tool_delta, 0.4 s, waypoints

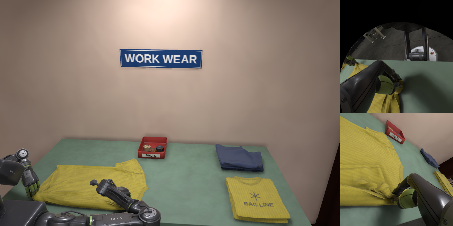R -257 952 1050, 2 100 5, 53 -5 85, 0, tips 14 36 125, 21 50 126, 5 52 126, -13 48 122, -27 49 109. L -784 947 1119, 2 100 -4, -63 4 77, 0, tips 17 -39 125, 23 -53 127, 2 -49 126, -12 -47 121, -27 -49 110. Base. Camera 994, 0 37 93, 100 0 0

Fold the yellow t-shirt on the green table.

R499506503501499519500t505536483i499481491m500489494r500500500 L493510501498501518500t502467484i496521490m503510495r500499500l500499500 B500500500
